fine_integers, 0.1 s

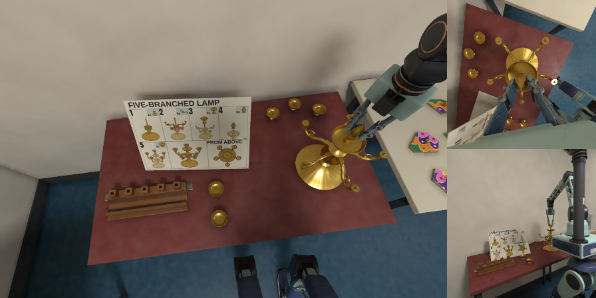R 503 -176 297, 1 -1 -100, -78 -63 -1, 29. Base. Camera 214 183 814, 43 3 -90, -2 -100 -4
50311,-17646,29680,28320,-13570,245,2861,0,0,0

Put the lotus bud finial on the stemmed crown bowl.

50311,-17646,29180,28315,-13577,263,28,3,-2,0
